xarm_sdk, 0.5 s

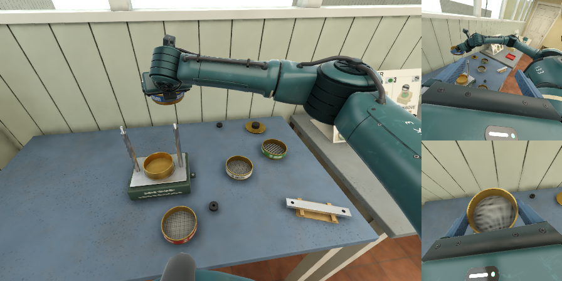R 653 46 306, 80 12 -59, 15 -99 -1, 98. L 239 271 491, 50 -85 -16, -86 -50 -3, 110. Base. Head -8 40. Camera 114 -12 550, 76 -11 -64, -14 -99 0
right.set_servo_cartesian([652.6, 45.9, 306.0, -179.4, -54.1, 8.0])
right.set_gripper_position(754)
left.set_servo_cartesian([239.1, 270.5, 491.0, -168.0, -80.6, -71.7])
left.set_gripper_position(850)
base.move(0.0, 0.0, 0.0)
head.move(-7.9, 40.1)

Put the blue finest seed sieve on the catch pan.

right.set_servo_cartesian([559.5, 95.0, 290.1, -180.0, -53.6, 3.6])
right.set_gripper_position(653)
left.set_servo_cartesian([238.8, 270.8, 491.1, -167.9, -80.6, -71.8])
